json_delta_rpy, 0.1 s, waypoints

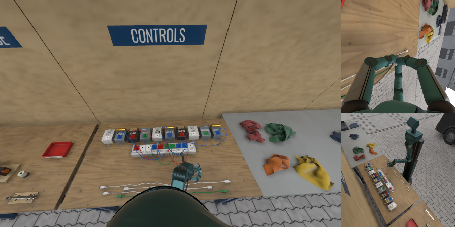R 318 -222 117, 6 -78 -63, -61 -53 59, 5, tips 0 -14 151, 3 2 147, -13 8 151. Base. Camera 110 -13 876, 69 -11 -72, -16 -99 0

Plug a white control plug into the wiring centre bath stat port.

{"arm": {"position": {"x": 13.9, "y": 23.3, "z": 22.3}, "rotation": {"roll": -2.4, "pitch": 10.5, "yaw": 18.2}, "grip": 0.00, "thumb": {"thumb_x": 0.0, "thumb_y": 16.3, "thumb_z": -9.4}, "index": {"index_x": -11.9, "index_y": -7.0, "index_z": -8.9}, "middle": {"middle_x": 22.0, "middle_y": -13.0, "middle_z": -15.0}}, "base": {"forward": 0.1, "left": 0.0, "turn_left": 0.0}}
